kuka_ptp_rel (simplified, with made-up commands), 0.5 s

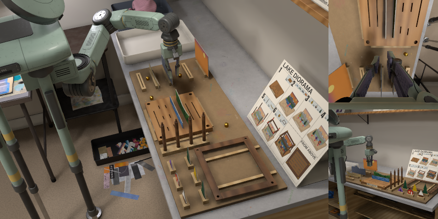R joints -58 106 73 114 69 98 38, 642 -21 161, 0 0 -100, -99 14 0, 20. Torso joints 618. Base. Camera 117 -1370 1126, 25 73 -63, 92 -39 -9

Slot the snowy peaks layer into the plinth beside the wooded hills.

PTP_REL {A1 -10.50, A2 0.65, A3 0.50, A4 -7.23, A5 0.68, A6 1.85, A7 17.42}
